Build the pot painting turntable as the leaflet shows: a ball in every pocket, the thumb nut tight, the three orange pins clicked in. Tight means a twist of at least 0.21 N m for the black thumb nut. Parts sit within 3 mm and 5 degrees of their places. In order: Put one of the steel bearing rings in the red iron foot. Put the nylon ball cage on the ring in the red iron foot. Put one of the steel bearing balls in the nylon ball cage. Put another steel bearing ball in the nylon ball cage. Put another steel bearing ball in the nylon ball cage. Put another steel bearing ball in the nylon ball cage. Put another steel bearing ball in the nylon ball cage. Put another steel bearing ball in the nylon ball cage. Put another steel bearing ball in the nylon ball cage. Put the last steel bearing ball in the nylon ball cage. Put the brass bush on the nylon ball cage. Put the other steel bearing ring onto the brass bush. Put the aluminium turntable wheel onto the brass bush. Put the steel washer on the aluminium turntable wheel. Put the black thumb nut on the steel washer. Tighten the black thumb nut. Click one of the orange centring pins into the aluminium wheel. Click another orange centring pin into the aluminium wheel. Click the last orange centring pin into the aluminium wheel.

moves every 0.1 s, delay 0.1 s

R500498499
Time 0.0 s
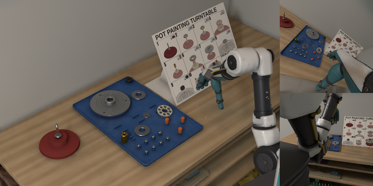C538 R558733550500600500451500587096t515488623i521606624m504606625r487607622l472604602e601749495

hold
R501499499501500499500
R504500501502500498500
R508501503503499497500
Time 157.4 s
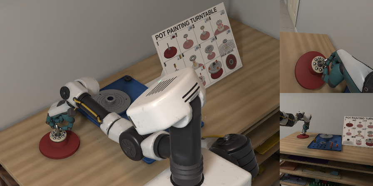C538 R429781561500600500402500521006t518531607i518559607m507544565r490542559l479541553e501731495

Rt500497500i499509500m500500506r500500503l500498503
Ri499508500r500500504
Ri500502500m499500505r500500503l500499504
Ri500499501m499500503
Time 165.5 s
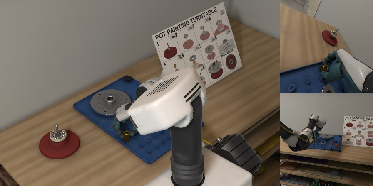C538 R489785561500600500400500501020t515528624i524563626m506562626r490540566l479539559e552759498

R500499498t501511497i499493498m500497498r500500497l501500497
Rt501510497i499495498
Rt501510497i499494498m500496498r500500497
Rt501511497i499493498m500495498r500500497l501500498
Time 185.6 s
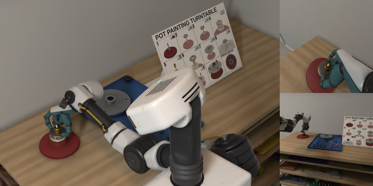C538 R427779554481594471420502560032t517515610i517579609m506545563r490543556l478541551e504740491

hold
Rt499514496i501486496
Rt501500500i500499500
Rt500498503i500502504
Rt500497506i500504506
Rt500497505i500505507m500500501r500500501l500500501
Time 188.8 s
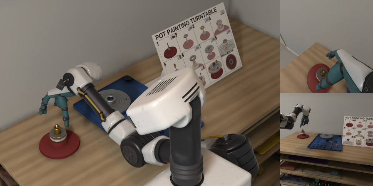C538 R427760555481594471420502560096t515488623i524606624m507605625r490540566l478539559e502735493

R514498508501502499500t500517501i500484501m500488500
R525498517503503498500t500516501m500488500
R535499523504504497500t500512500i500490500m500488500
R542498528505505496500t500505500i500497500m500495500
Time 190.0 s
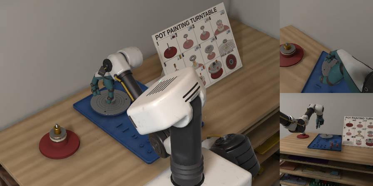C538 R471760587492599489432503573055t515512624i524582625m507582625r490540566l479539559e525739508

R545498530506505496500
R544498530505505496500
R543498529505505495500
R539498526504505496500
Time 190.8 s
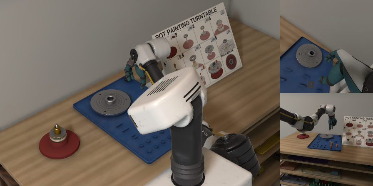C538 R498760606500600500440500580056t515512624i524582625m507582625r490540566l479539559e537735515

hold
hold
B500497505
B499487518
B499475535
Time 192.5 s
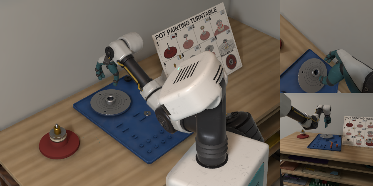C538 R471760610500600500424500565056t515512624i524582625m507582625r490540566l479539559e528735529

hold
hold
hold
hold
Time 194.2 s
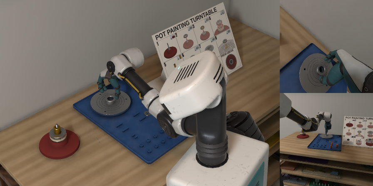C538 R471779611500600499425501566056t515512624i524582625m507582625r490540566l479539559e529739527

R501514498
R501511498
R500505498
hold
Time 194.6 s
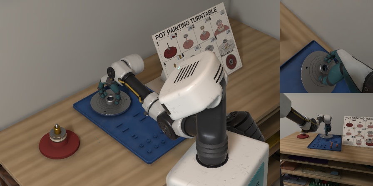C538 R471784611500600499424501566056t515512624i524582625m507582625r490540566l479539559e529740527

hold
hold
Rt500506500i500495500m500495500
hold
Ri500495500m500495500
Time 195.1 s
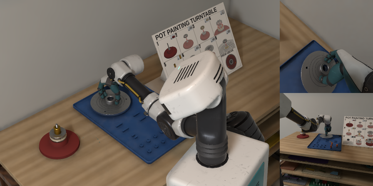C538 R471784611500600499424501566047t515516624i524578625m507578625r490540566l479539559e529740527

Rt500504500i500495500m500495500
Rt500504500i500495500m500495500
Ri500495500m500495500
Rt500503500i500495500m500495500
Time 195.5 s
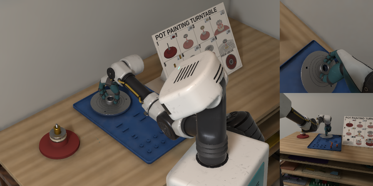C538 R471784611500600499425501566038t515519624i524572626m506572625r490540566l479539559e529740527

Rt500499500i500495500m500495500
Rt500506499i499496499m500497499
Rt502523494i498490497m499491496r500500498l500500498
Rt503538487i498483495m499485494r500500497
Rt504541484i498481494m499482493l501500497
Rt505541484i498479494m500481493r500500497
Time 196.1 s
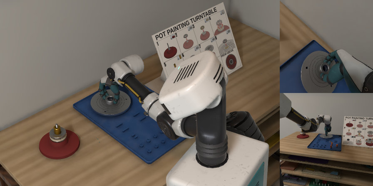C538 R471784611500600499424501566034t515522624i524570625m506570624r490540564l479539558e529740527

Rr500500497l501501497
hold
Rr500500497l500500498
Rl500500498
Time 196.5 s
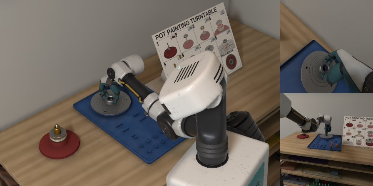C538 R471784611500600499425501566033t515522624i524570625m507570625r491540559l479540554e529740527

Rr500501497l500500498
R500491498
R500480498
R500464498r499501498l500501499
R499450497501500501500
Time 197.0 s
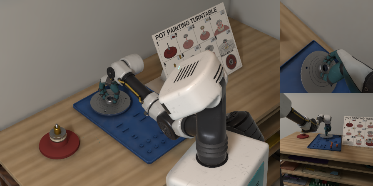C538 R471781611500600499425501566033t515522624i524570625m507570625r491541557l479540552e530739527

R493446489
R484450479500499500500
R473463468i497478493r500501499l500501499
R466478460500499500500
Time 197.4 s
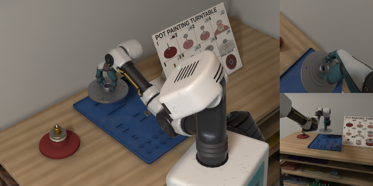C538 R467763606500600500424500565033t515522624i524570625m507570625r490542556l478541551e526738526

R463491455500499500500
R462496453
R462496455
R463496456500499500500
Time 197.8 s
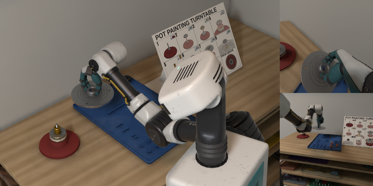C538 R453760589500600500424500565033t515522624i525570625m507570625r490543555l478542551e517742516

R468497462
R475497469
R484497480
R493497490
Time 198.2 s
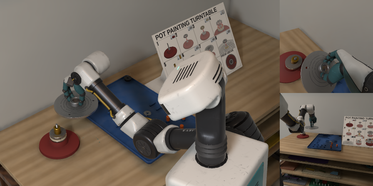C538 R441760576500600500423500564033t515522624i525570625m507570625r490543555l478542551e510743507

hold
hold
hold
R500496498t506540484
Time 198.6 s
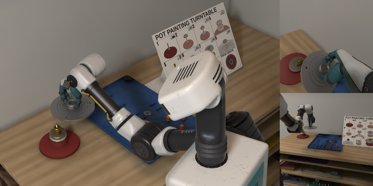C538 R440760575500600500423500564033t515522624i525570625m507570625r490543555l478542551e509743507

hold
hold
hold
hold
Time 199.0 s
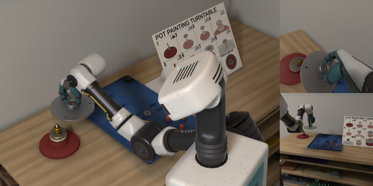C538 R440760575500600500423500564033t516522624i525570625m507570625r490543555l478542551e509743507

R494497488
R487497477
R479497465
R477497461
R478500462
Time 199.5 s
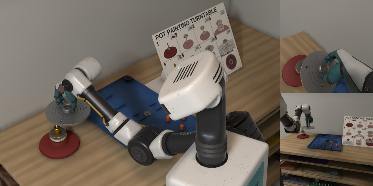C538 R434760566500600500423500564033t516522624i525570625m507570625r490543555l478542551e505744499

R482504469
R489509481
R495512490
R499508496
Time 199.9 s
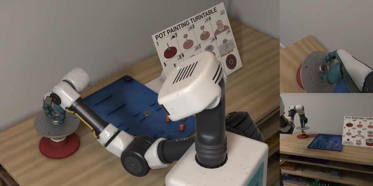C538 R428763556500600500423500564033t516522624i525570625m507570625r490543555l478542551e502746492

R500502498
hold
hold
hold
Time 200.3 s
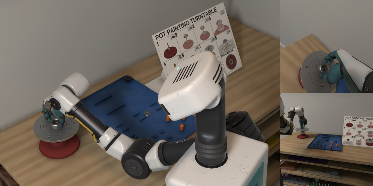C538 R428766555500600500423500564033t516522624i525570625m507570625r490543555l478542551e503746492

R500499499
R500501499
R501502499
R501502498
R501503498
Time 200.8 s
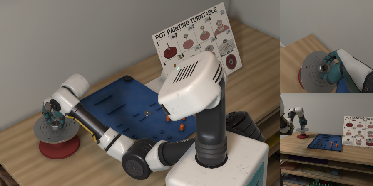C538 R428768555500600500423500564033t516522624i525570625m507570625r490543555l478542551e503747492

R500503498
R500503499
R500503499
R501503498
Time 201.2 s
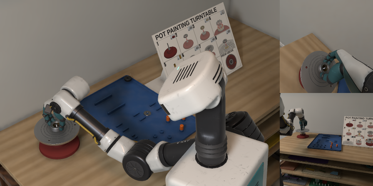C538 R427770555500600500423500564033t516522624i525570625m507570625r490543555l478542551e503748491

R501502498
R500502498
R500502498
hold
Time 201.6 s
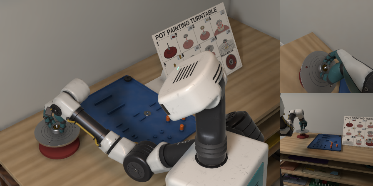C538 R428772555500600500423500564033t516522624i525570625m507570625r490543555l478542551e504748491

hold
hold
R500498498t503532490i497483496m499486495
Rt501511498i499494499m500495499
Rt500499500i500501500m500501500
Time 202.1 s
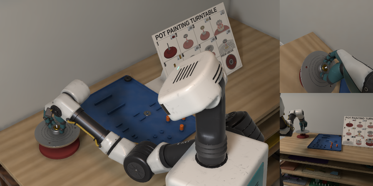C538 R427772555500600500423500564034t516522624i524571626m507570625r490543555l478542551e504749491

Rt500497500i501503500m500503500
Rt500495500i500505500m500505500
Rt500492500i500509500m500509500r500500503l500498504
R501499499i499506500r500499504l500499503
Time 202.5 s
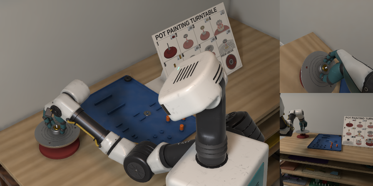C538 R427772555500600500423500564045t516516624i525576626m507576625r490543556l478541551e504748491

Rt499497500m500504500r500498507l501498506
Rt499501500r500499503l501499503
Rr500500502l500500502
R500497499m499499500r500500502l500500502
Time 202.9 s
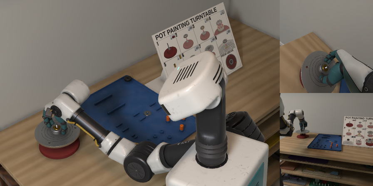C538 R427772555500600500423500564051t515514624i524580626m507580625r490541561l478539556e504749491

R500491499
R500483499r500500502
R501475499r500500502l501500502
R501472498r500500502
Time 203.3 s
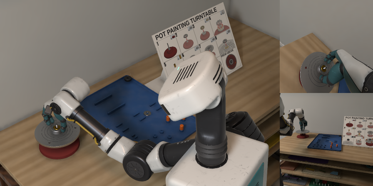C538 R428767555500600500423500564050t515514624i524580626m506579625r490541564l478539558e503747492

R501475498
R500480498r500499501
R500488499
hold
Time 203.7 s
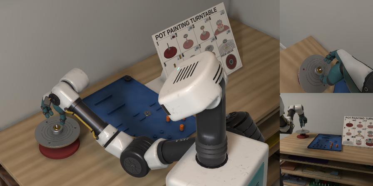C538 R428760555500600500423500564050t515514624i524580626m506579625r490540566l479539559e501744493

hold
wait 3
Rt500497501i499504501m500495498
Rt500489501i497512501m499479488
Rt500481500i495520500m499467468
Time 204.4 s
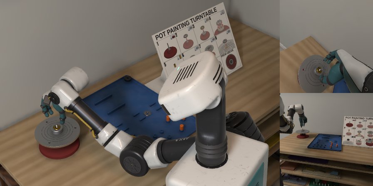C538 R428760555500600500423500564053t515511625i523584627m506572622r490540566l479539559e501744493

Rt500478498i494520497m500471460
Rt500483498i494514497m501485466
Rm501498482
Rm501498492
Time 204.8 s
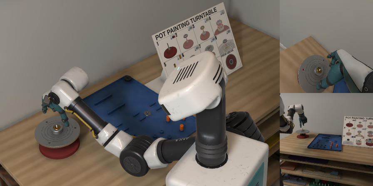C538 R428760555500600500423500564071t515488623i515605624m506544579r490540566l479539559e501744493

Rm500500495
Rm500499496
hold
hold
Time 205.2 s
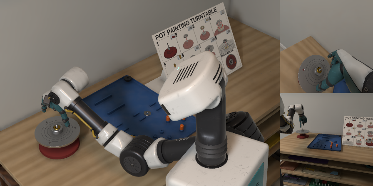C538 R428760555500600500423500564072t515488623i515606624m506543574r490540566l479539559e501744493

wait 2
R511498504500499500500t500513502i500488502
R523498511t501517500i500483499
R538499519500498500500t500516497i500484497
R546499523500497500500t500512491i500488488
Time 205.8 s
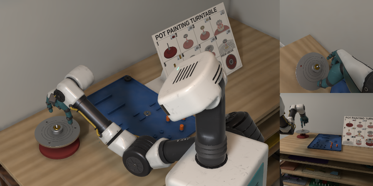C538 R435760559500600500422500563048t515504623i515589623m506543574r490540566l479539559e506748496

R551498525500497500500t501512484i501488484
R552498527500497499500t501511486i501489487
R552498526500497499500t500507495i500498499
R552498526500497500500t500510497i501493498m500500498r500500498l500500499
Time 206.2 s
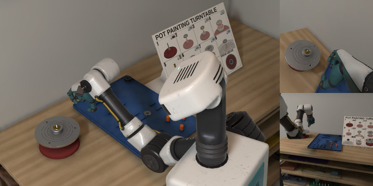C538 R455760570500600500420500559028t516517608i516576609m506543574r490540566l479539559e521754507

R553498527500498500500t500503498i500498498m500501500r500500501l500499500
R553498527500498500500t500500497i500499496m500500501r500500501
R553498527500497500500t500499499i500500499m500500501l500500501
R553498526500497500500t500499500i500501500
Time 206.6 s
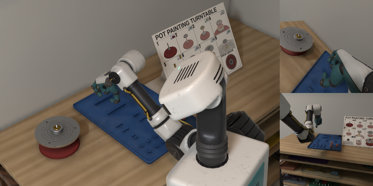C538 R476760581500600500418500557025t516519606i516574607m506544575r490540566l479539559e543755520

R552498526500497500500i500499500
R552498527500498500500
R551497526500498500500
R548497524500498500500
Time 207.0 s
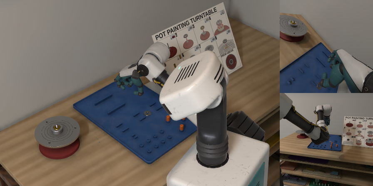C538 R496760592500600500416500554024t516520607i516574607m506544574r490540566l479539560e569747530

R540498520500498500500
R529498514500498500500
R515498507
hold
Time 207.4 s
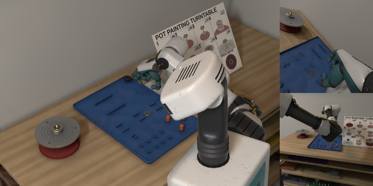C538 R508760598500600500414500551024t516520607i516574607m506544574r490540566l479539560e584737534

hold
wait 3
R501498499
R501499499
hold
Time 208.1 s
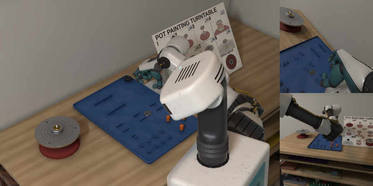C538 R508760599500600500414500552024t516520607i516574607m506544574r490540566l479539560e584737534

hold
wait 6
R500508498
R500519498
R500534499
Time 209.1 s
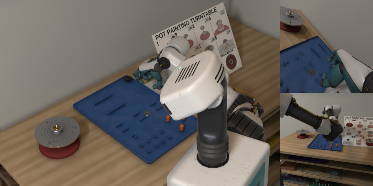C538 R508762598500600500414500551024t516520607i516574607m506544574r490540566l479539560e584739533

R499541499
R499545499
R499544498
R500537499
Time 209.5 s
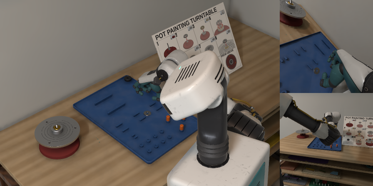C538 R508779599500600500414500551024t516520607i516574607m506544574r490540566l479539560e582746528

R500529499
R500522499
R500518498
R500514498
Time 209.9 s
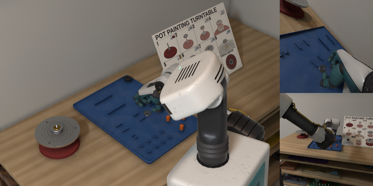C538 R508791599500600500414500551024t516520607i516574607m506544574r490540566l479539560e579751525

R500510499
R500505499
hold
Ri500501501
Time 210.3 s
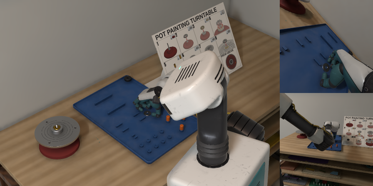C538 R508795599500600500414500551024t516520606i517573607m506544574r490540566l479539560e578752524

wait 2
Rt500504500i500496501
hold
Rt501504500i501495501
Rt501504500i501495501
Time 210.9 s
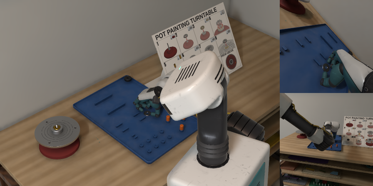C538 R508795599500600501414500551018t516523607i517570607m506544574r490540566l479539560e578752524

Ri501495501
Ri500495500
Rt500502500i500495500
Rt500500499i500499499r500500499l500500499
